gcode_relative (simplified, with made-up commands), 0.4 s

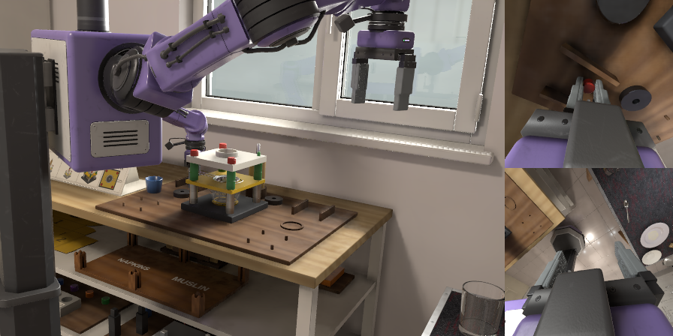R 450 -400 419, 0 0 -100, 0 -100 0, 94. L 512 457 27, 0 0 -100, -66 -75 0, 23. Base. Camera -255 -1058 515, 54 81 -24, 84 -54 4

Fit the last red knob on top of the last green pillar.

T2 G91 G1 X1.7 Y-6.3 Z30.2 A0.0 B0.0 C-0.5 S0.0
